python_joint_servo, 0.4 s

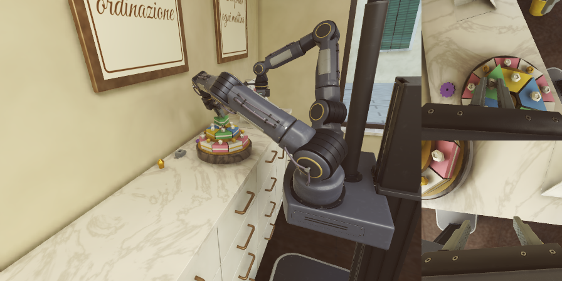R joints 41 10 29 103 -26 66 -16, 392 -363 172, 1 0 -100, 23 -97 0, 76. L joints -20 66 33 44 -17 73 -72, 552 -187 193, -12 -52 -84, -94 34 -9, 18. Torso joints 571. Base. Camera 43 817 516, 46 -80 -38, -88 -47 -8
right.servo_j([0.716, 0.169, 0.502, 1.799, -0.460, 1.148, -0.272])
right.gripper.move(0.076)
left.servo_j([-0.342, 1.160, 0.574, 0.767, -0.300, 1.274, -1.251])
left.gripper.move(0.018)
torso.move(0.571)
base.move(0.000, 0.000, 0.000)

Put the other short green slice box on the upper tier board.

left.servo_j([-0.311, 1.182, 0.565, 0.837, -0.305, 1.199, -1.267])
left.gripper.move(0.014)
